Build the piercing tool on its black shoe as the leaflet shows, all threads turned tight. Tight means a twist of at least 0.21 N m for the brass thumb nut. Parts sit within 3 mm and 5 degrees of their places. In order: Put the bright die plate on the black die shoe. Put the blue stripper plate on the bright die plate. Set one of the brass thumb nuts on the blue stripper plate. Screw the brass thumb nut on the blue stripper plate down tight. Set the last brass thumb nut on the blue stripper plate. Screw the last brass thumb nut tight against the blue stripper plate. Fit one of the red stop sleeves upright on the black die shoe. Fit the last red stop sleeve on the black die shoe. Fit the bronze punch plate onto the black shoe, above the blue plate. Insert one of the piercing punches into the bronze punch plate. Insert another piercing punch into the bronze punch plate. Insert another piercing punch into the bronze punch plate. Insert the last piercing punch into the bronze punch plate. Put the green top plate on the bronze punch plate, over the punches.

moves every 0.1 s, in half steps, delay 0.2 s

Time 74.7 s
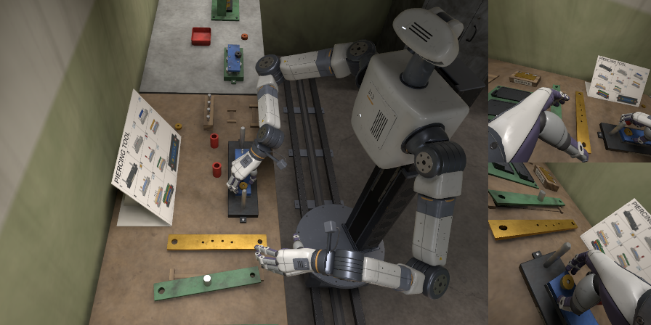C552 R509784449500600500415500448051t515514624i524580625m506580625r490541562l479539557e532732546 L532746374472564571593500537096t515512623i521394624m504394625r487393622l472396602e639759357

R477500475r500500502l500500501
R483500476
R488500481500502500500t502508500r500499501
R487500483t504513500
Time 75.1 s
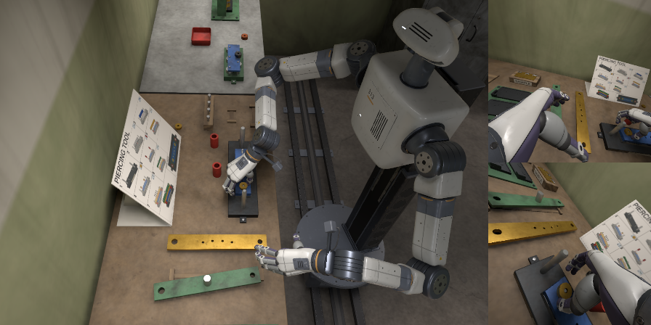C552 R505784446500600501415500448057t513507624i524580625m506580625r490541565l479539559e531731542 L532746375472564571593500537096t515512623i521394624m504394625r487393622l472396602e639759357

R482500486t504517500
R479498492t502520500
R478500499t499523500
R476500507t494523499
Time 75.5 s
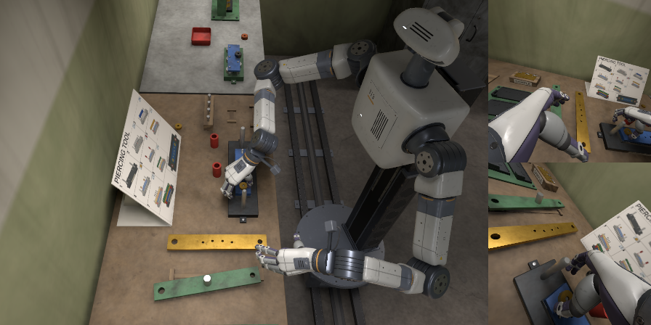C552 R504784443501600501415501448063t518502624i524580625m506580625r490540566l479539560e530732539 L532746375472564571593500537096t515512623i521394624m504394625r487393622l472396602e639759357

R477500514t491518498
R482502519t489512498
R492502519500498500500t488502499
R503502517t492496500
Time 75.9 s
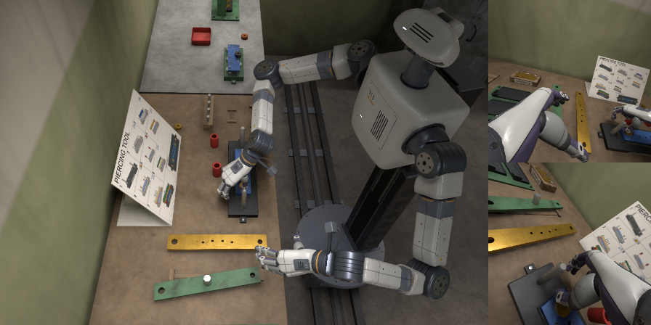C552 R500783442500600501414500449040t523525624i524580625m506580625r490540566l479539560e530731539 L532746374472564572593500537096t515512623i521394624m504394625r487393622l472396602e639759357

R507502514t494491501
R510502510t497489502
R512502509t499485502
R515502505t502483502
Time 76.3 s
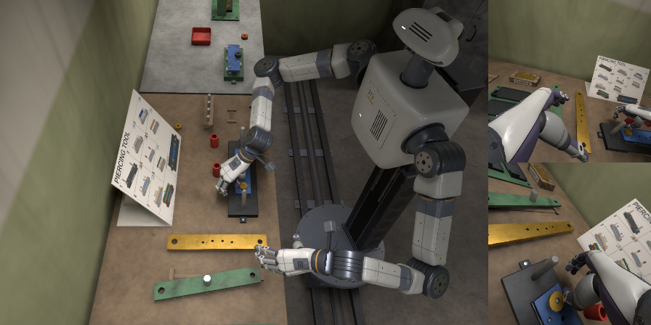C552 R500783446500600501414500448035t511530622i524580625m506580625r490540566l479539560e531731542 L532746374472564571593500537096t515512623i521394624m504394625r487393622l472396602e639759357

R518502500t504483502
R520502494t507485501
R517500487t510489501
R511500484t512494501e497498487
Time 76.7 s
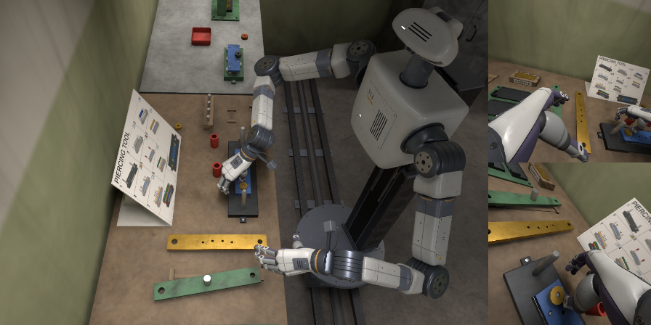C552 R501784447500600501415500448048t506517623i524580625m506580625r490540566l479539560e531731543 L532746375472564571593500537096t515512623i521394624m504394625r487393622l472396602e639759357

R508500483t511500501
R502500482t510506501
R495500483t507509501
R491498486t505512500
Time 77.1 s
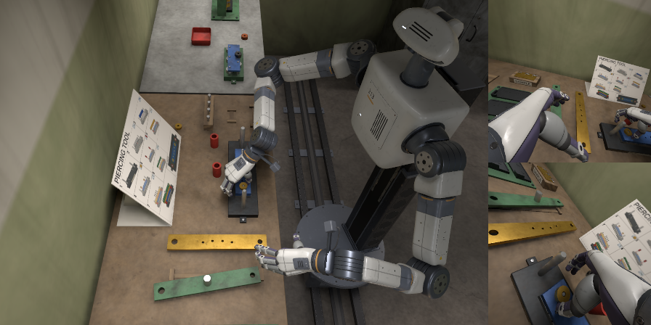C552 R504784446500600501415501448063t514502624i524580625m506580625r490540566l479539560e531731542 L532746375472564571593500537096t515512623i521394624m504394625r487393622l472396602e639759357

R486498489t502515500
R483498494t499516500
R480498500t496517500
R478498506t494516499
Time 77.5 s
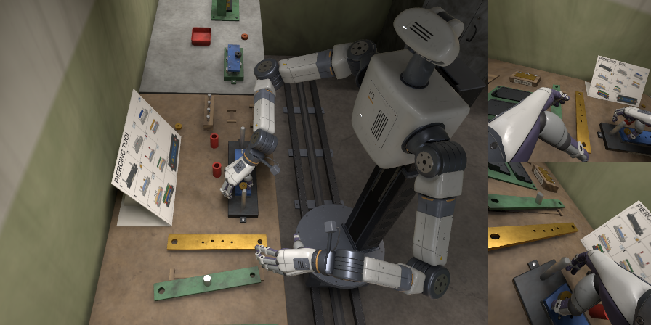C552 R503784443501600501415501448061t523504624i524580625m506580625r490540566l479539560e531731539 L532746374472564571593500537096t515512623i521394624m504394625r487393622l472396602e639759357

R481500510t492512499
R483500515
R486502520t488507499
R494502521t486500500
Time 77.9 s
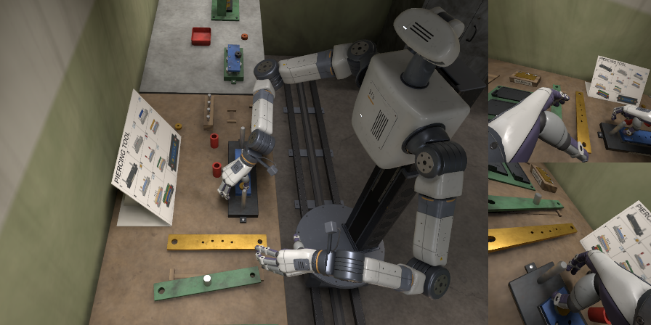C552 R501784442501600500415501448048t528517624i524580625m506580625r490540566l479539560e530731539 L532746374472564572593500537096t515512623i521394624m504394625r487393622l472396602e639759357

R502502521t484494500
R509504516t485489501
R514504511t489485501
R518504504t495484501
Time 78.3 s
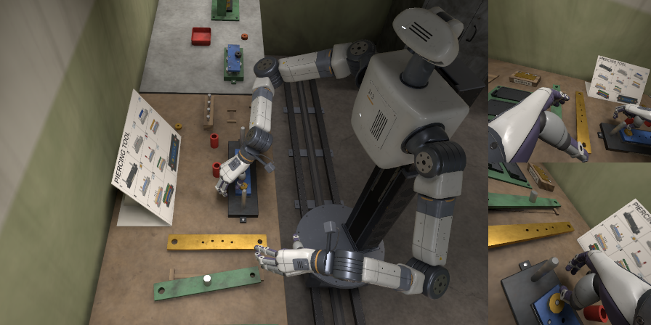C552 R499783446500600500414500448035t516530622i524580625m506580625r490540566l479539560e531730542 L532746374472564572593500537096t515512623i521394624m504394625r487393622l472396602e639759357

R516502499t501485501
R513500495t505490501
R512500490t508494502
R509500488t509498502
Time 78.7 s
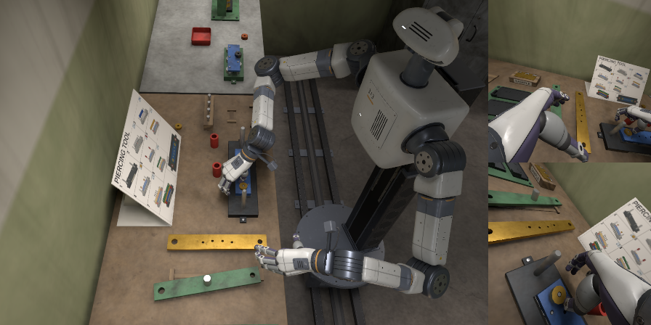C552 R502784447500600501415500448053t504512623i524580625m506580625r490540566l479539560e531731543 L532746375472564571593500537096t515512623i521394624m504394625r487393622l472396602e639759357

R507500485t511501502
R501500484t512505501
R497500483t512509501
R491500484t510513500
